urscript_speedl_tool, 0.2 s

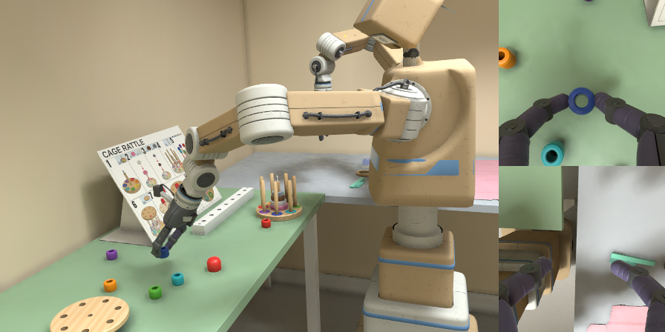R 242 293 1564, 0 100 0, 39 0 92, 60, tips 0 -39 146, 0 38 147. L -234 435 989, -48 85 23, 43 0 90, 22, tips 0 20 145, 0 -19 146. Base. Camera 495, -2 24 97, 100 7 0

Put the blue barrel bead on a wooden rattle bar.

speedl(in_tool([0.000, 0.000, 0.000, 0.00, 0.00, 0.00]), a=5) # right
rq_move(133) # right
set_thumb([0.000, 0.000, 0.000]) # right
set_index([0.000, 0.000, 0.000]) # right
speedl(in_tool([-0.016, 0.233, -0.114, -0.41, -0.03, 0.64]), a=5) # left
rq_move(240) # left
set_thumb([0.000, 0.000, 0.000]) # left
set_index([0.000, 0.000, 0.000]) # left
set_base([0.000, 0.000, 0.00])
